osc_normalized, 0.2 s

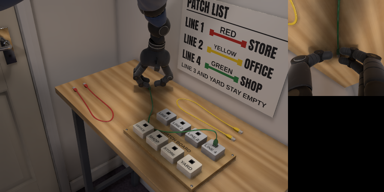R 747 -643 21, 14 10 -98, -20 98 7, 16, tips 0 -20 159, 15 18 160, -15 18 160. Base. Camera -203 -790 605, 82 15 -55, 19 -98 1

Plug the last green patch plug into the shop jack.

[0.004, 0.030, -0.004, 0.002, 0.002, 0.014, 0.79, 0.000, 0.000, 0.000, 0.000, 0.000, 0.000, 0.000, 0.000, 0.000, 0.000, 0.000, 0.000]
